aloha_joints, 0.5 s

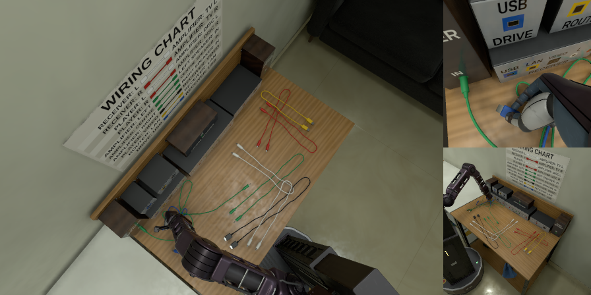R joints 145 49 127 102 -78 -11 -33, 294 -577 42, 60 20 -77, -40 -77 -50, 0, tips 14 32 104, 13 51 105, 6 37 53, -8 36 48, -19 35 43. Torso joints 568. Base. Camera 81 -462 1240, -15 -19 -97, -79 62 0
[2.524, 0.858, 2.215, 1.780, -1.366, -0.192, -0.580, 0.00, 0.014, 0.032, 0.104, 0.013, 0.051, 0.105, 0.006, 0.037, 0.053, -0.008, 0.036, 0.048, -0.019, 0.035, 0.043, 0.568, 0.000, 0.000, 0.000]

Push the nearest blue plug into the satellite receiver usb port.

[2.452, 0.885, 2.195, 1.660, -1.815, -0.415, -0.440, 0.00, 0.015, 0.039, 0.101, 0.014, 0.044, 0.103, 0.006, 0.037, 0.053, -0.008, 0.036, 0.048, -0.018, 0.035, 0.043, 0.567, 0.000, 0.000, 0.000]
